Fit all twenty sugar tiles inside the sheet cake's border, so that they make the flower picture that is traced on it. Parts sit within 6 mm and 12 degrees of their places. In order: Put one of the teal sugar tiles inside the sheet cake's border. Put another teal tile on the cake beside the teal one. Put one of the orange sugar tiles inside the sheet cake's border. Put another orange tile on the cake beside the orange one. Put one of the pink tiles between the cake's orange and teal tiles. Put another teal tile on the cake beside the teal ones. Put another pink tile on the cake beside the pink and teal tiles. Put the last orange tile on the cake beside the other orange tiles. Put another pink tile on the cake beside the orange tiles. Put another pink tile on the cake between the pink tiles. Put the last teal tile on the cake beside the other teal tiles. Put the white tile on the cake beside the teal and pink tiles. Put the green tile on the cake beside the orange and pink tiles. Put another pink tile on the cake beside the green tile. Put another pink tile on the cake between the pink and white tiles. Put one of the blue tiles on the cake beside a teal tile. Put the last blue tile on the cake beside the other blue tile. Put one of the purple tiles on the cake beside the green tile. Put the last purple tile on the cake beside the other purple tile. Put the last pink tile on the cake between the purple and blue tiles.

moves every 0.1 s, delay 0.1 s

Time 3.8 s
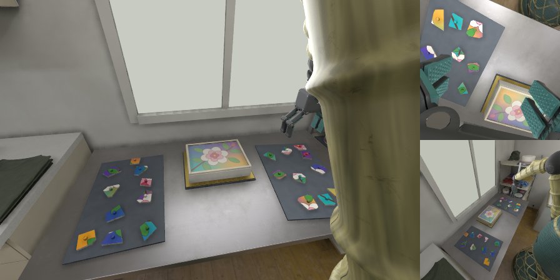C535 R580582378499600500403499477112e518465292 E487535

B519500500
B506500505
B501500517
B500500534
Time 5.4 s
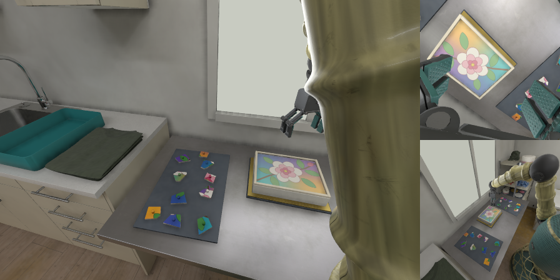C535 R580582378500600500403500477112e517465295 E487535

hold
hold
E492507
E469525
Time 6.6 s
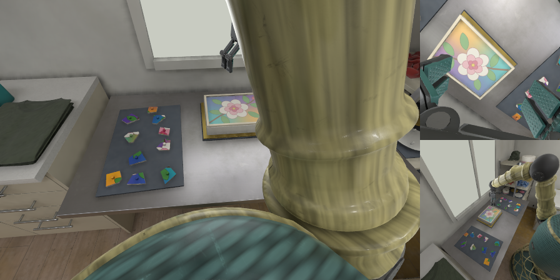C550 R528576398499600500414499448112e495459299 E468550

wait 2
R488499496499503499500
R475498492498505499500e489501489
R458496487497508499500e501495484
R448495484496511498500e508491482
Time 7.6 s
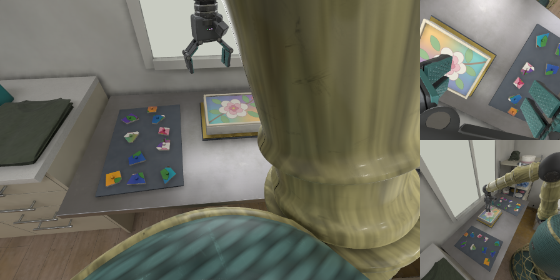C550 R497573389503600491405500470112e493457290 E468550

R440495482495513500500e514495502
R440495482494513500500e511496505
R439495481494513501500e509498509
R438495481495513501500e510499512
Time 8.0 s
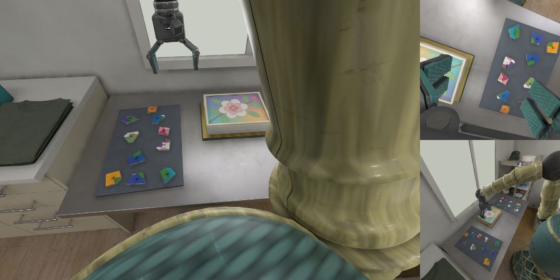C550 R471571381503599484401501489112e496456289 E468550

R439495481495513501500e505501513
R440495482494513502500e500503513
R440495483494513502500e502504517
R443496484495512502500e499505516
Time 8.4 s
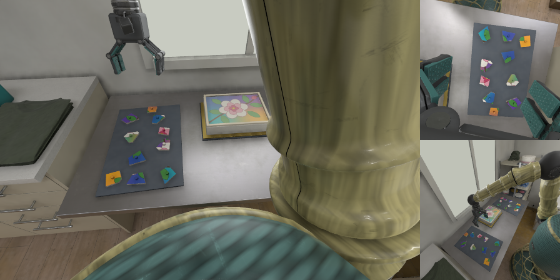C550 R445569373498597476400500508112e496457293 E468550

R456496487496510502500e500504514
R469497490497507502500e505502514
R484499495e507501511
hold
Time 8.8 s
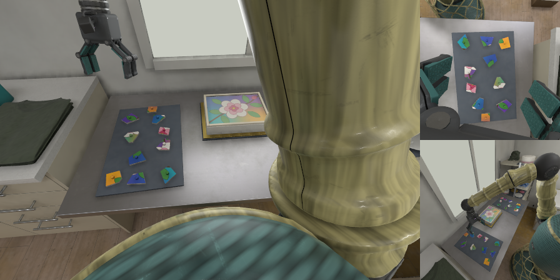C550 R429568368494596472402500520112e496459299 E468550

hold
hold
hold
hold
R512501506
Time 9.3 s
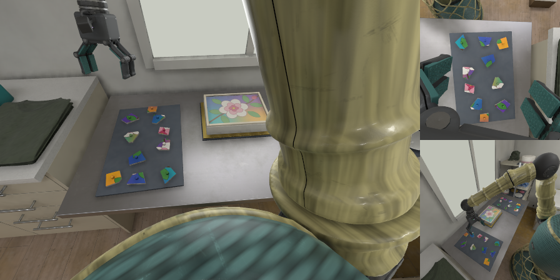C550 R428568368493596472402499520112e497459300 E468550

R525503512
R541505520500501500500
R552506526501501500500
R557507528
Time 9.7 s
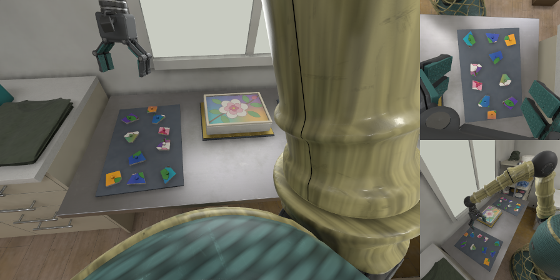C550 R438569373493596472402499521112e503457303 E468550

R558507528501500499500
R558508528501500499500
R559508529502500499500
R560508529
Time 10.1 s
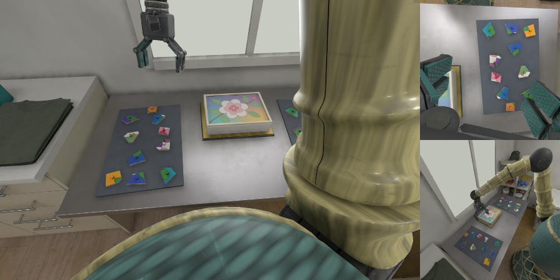C550 R462572385493596473402499521112e516456310 E468550

R559507529
R559508529501500499500
R558508529502500498500
R558508528
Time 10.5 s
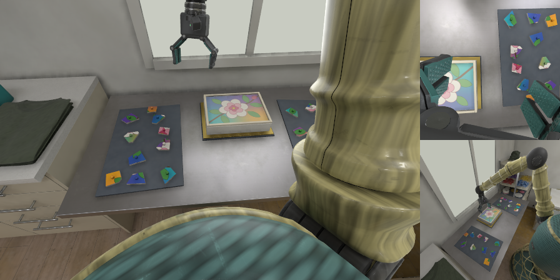C550 R491576399493596475402498521112e529457317 E468550

R558507528
R559507529502501499500
R559508529
R557507528
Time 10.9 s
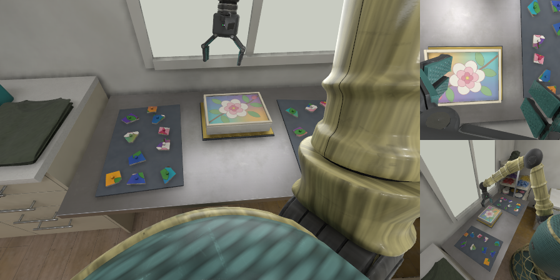C550 R516580411493597477403499522112e541459324 E468550

R553506526501500499500
R544505522
R531504515501500499500
R515501507
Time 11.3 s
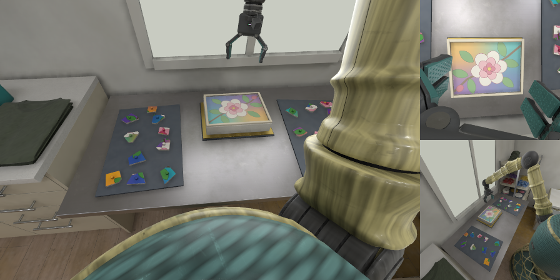C550 R536582421493597477403498522112e552464331 E468550

hold
R499499500501500499500
hold
R502499499
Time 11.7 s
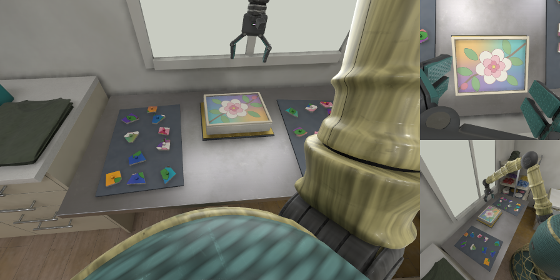C550 R539583422494597478403499522112e553465333 E468550

R511497495
R524494489500501500500
R539492481499502500500
R550490477499502500500
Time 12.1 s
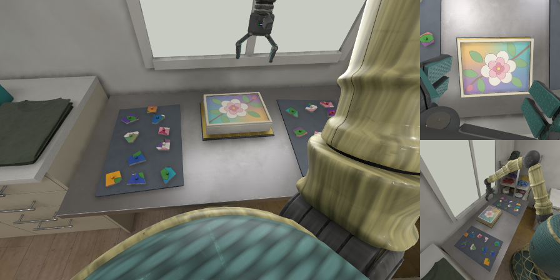C550 R546581419494597478403499523112e556463330 E468550

R556489475499502500500e523490477
R559489474498502500500e499489480
R559489473498502500500e474489487
R557488473498502499500e462493494
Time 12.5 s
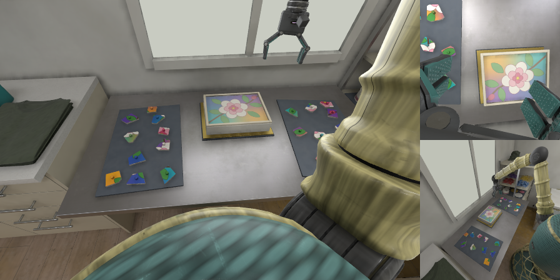C550 R567578410492597477403498526112e563459321 E468550

R558487473498502499500e459497501
R559488474498502499500e460503510
R560489474498502499500e464508517
R558489475499502499500e475510519
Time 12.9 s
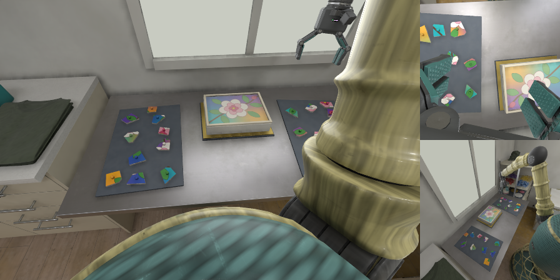C550 R595572397490596475405498530112e549457321 E468550

R558488474499502499500e493508515
R558488474498502499500e504508515
R558488474498502499500e510509515
R554489477498502499500e519506509
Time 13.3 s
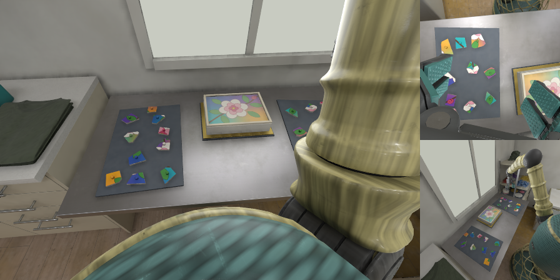C550 R617568387489596475406498533112e546461327 E468550

R543492481498502499500e521503504
R531494485e512505507
R516496491e501505508
hold
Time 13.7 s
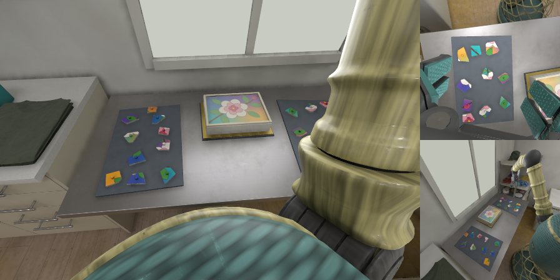C550 R636565379489596473406499535112e553462329 E468550

hold
R500500500500500500500
R500501499500501500496
R501509496501504499500
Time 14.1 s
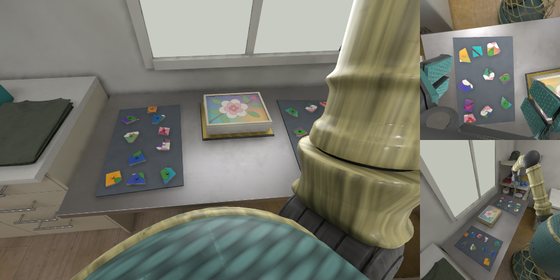C550 R638565378489596473407499535112e553463330 E468550

R503520492503508499491
R506534486505513498500
R509545481506517497491e507505506
R509551479507519496500e508507509
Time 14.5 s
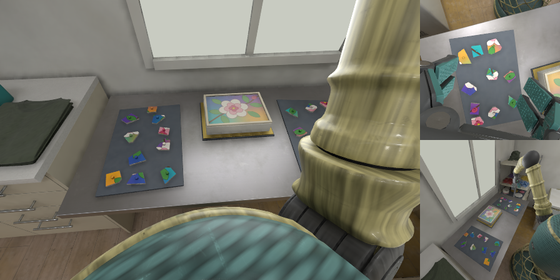C550 R640576374488597479413499549097e555464331 E468550

R509552480507520495491e511507509
R510552478506521494500
R511552478505520493491
R511553478505520493500
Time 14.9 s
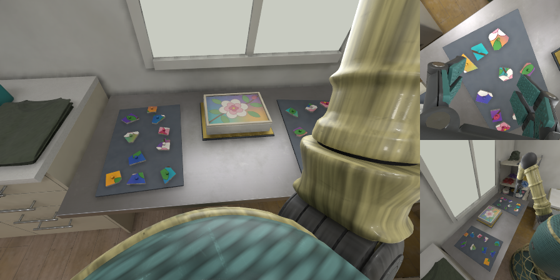C550 R644599365490599492431499573079e560467335 E468550

R510552479505519493495
R508552482504516494500e526515512
R506552486503512495500
R504547491502508497500
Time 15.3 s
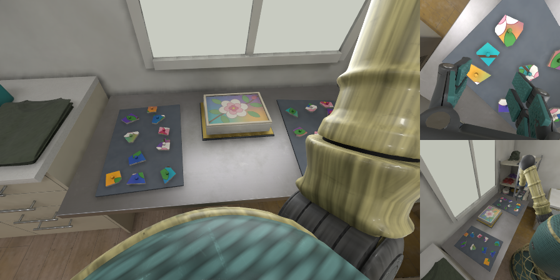C550 R647619358497600499451500587068e570472340 E468550

R502538495501504498500
R501526497500502499500
R499517499
R499508500
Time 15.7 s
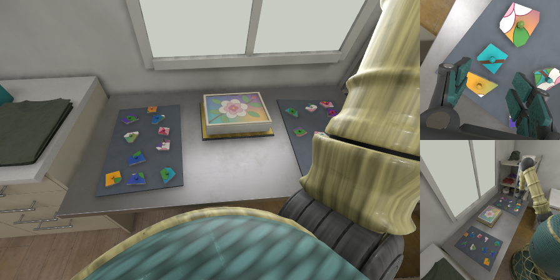C550 R648636355500600500458500591068e582479343 E468550

hold
hold
hold
hold
hold
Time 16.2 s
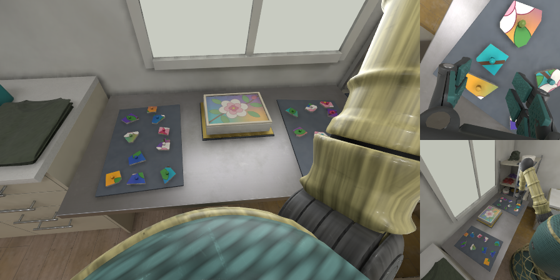C550 R649638355500600500458500591068e584480344 E468550

R499499500
R498498500
hold
hold
R500500499
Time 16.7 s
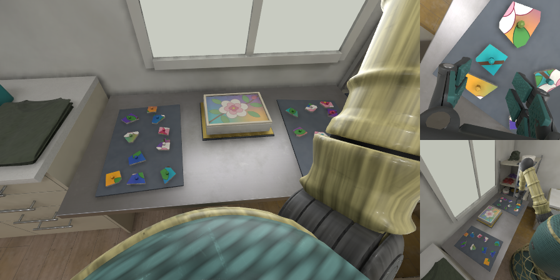C550 R648638355500600500458500591068e583480343 E468550

R500501499500500500463
R499507499
R498515498
R498524498
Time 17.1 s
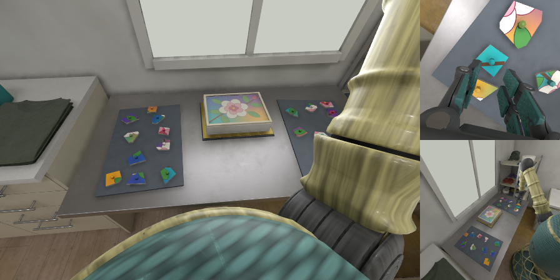C550 R648640355500600500458500591030e584480344 E468550

R499527498
R499523498
R499515499
R499507500
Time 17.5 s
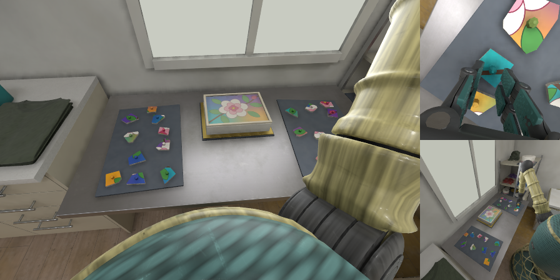C550 R647650354500600500458500591031e592485345 E468550

hold
hold
R499498499501500500479
hold
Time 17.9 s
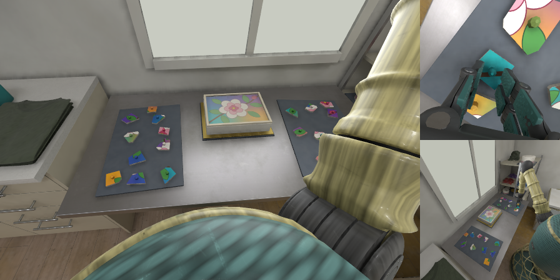C550 R648651354500600500458500591031e594486345 E468550

R500500499500500500500
hold
hold
hold
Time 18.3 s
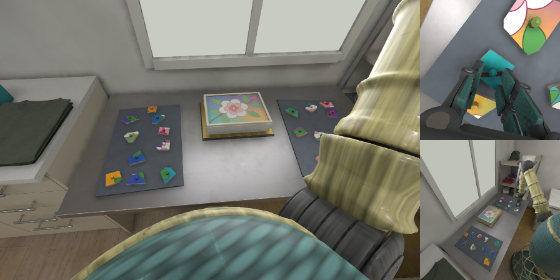C550 R648652354500600500458500591029e595486344 E468550

hold
hold
hold
R500499500500500500497
hold
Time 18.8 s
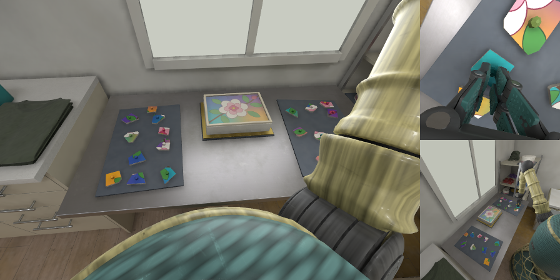C550 R648652354500600500458500591011e595486345 E468550

hold
hold
R499488499e488494501
R499474500
R496457501500499499500
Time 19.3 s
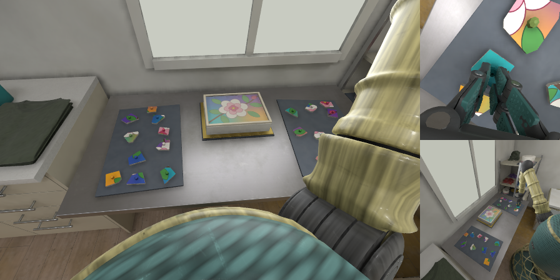C550 R647649354500600500458500591011e592486345 E468550

R489448502500497500500
R475449506500493500500
R460460511500489500500
R449476515500485500500
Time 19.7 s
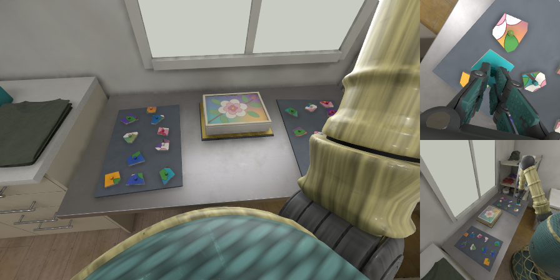C550 R640629356500600500452500588011e573474340 E468550

R443490518499483500500
R443500520499482500500e465493498
R444503521500482501500e468494496
R442501520500482501500e470494493
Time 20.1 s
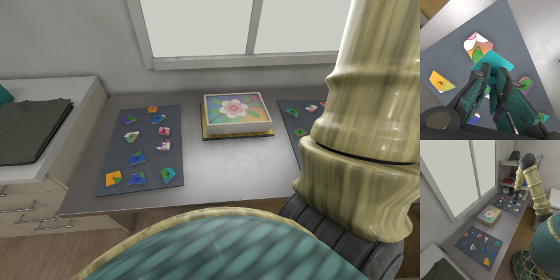C550 R617625364501600500431501573011e557468337 E468550

R440498519500482501500e470494492
R439499519500482501500e470495493
R440500520500482501500e470496493
R441501520500482501500e470497493
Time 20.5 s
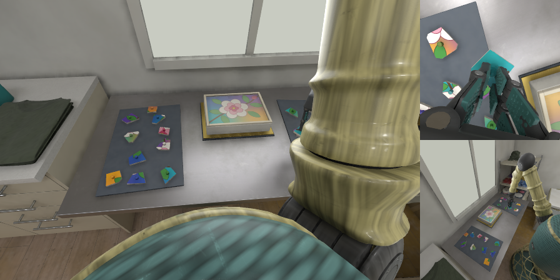C550 R592625373501600500415501552011e543466335 E468550

R442500519501483501500e471498494
R441499519501483501500
R441499520500482501500
R441500520500482501500
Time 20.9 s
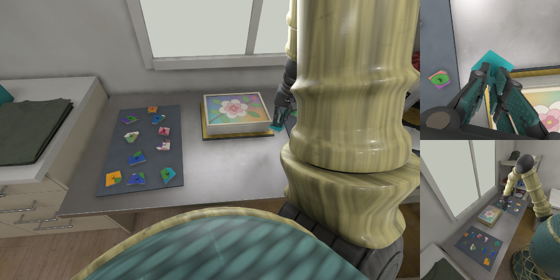C550 R568625381501600500404501528011e528465332 E468550

R440500520500482501500
R441500519500482501500
R441499520501482501500e475505495
R441500520501482502500e475506496
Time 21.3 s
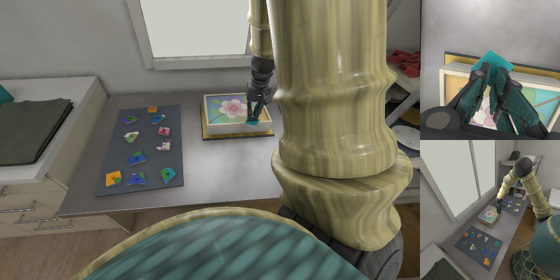C550 R543625389501600500400501502011e514467330 E468550

R440500520500482502500e476507497
R440500520500482501500e478508498
R442500520500483501500e479508499
R450505517500485501500
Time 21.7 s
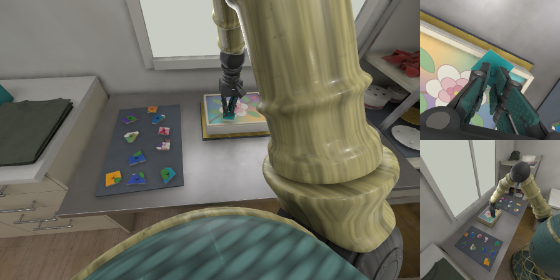C550 R518625397501600500403501476011e502470328 E468550

R461511513501488501500
R478518508501493501500
R491520504
R498513501
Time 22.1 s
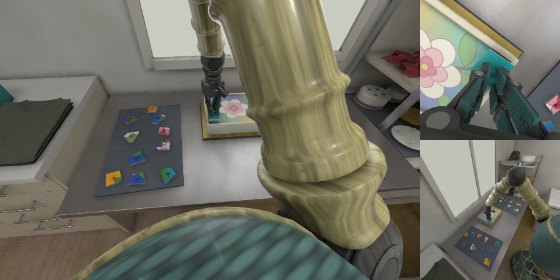C550 R504631402501600500408501462011e495475331 E468550

hold
hold
R501499500
hold
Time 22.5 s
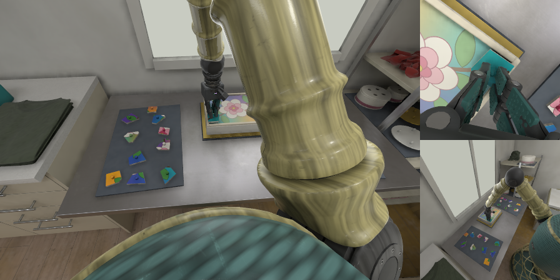C550 R504633402500600501408500462011e496477334 E468550

R503501501
R504501501
R503501500
R501501500
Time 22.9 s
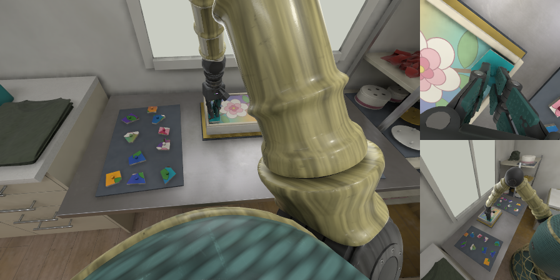C550 R505633402500600501408500462011e497477335 E468550

R500503499
R499505499
R499505499
R498503498
